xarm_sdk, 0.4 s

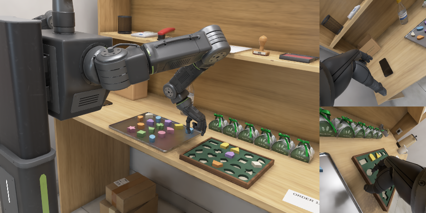R 485 -223 65, 1 -1 -100, 39 -92 1, 26, tips 12 13 104, 13 66 106, 5 37 62, -8 34 55, -18 33 50. L 361 414 281, 0 0 -100, -100 0 0, 81, tips 13 10 103, 18 -89 104, 3 -90 105, -11 -90 102, -24 -88 86. Base. Camera -454 -818 552, 72 61 -33, 66 -75 5
right.set_servo_cartesian([484.6, -222.6, 65.2, 179.5, -0.3, 23.2])
right.set_gripper_position(271)
right.move_thumb(12.3, 13.0, 104.3)
right.move_index(12.7, 66.0, 105.5)
right.move_middle(4.8, 36.6, 62.0)
right.move_ring(-8.4, 33.9, 55.3)
right.move_little(-17.5, 33.0, 49.8)
left.set_servo_cartesian([360.5, 414.1, 281.0, 179.8, -0.1, -90.0])
left.set_gripper_position(850)
left.move_thumb(12.7, 10.4, 103.3)
left.move_index(17.7, -89.0, 104.3)
left.move_middle(3.4, -89.5, 105.2)
left.move_ring(-10.5, -90.1, 102.1)
left.move_little(-23.6, -87.9, 85.7)
base.move(0.0, 0.0, 0.0)

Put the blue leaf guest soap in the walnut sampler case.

right.set_servo_cartesian([419.6, -118.1, 58.6, 179.9, 0.4, 46.3])
right.set_gripper_position(274)
right.move_thumb(12.4, 13.0, 104.3)
right.move_middle(4.8, 36.7, 61.9)
right.move_ring(-8.5, 34.2, 54.6)
right.move_little(-18.0, 33.0, 49.2)
left.set_servo_cartesian([360.7, 414.5, 281.1, 179.9, -0.1, -90.0])
base.move(-0.1, -0.2, 0.0)
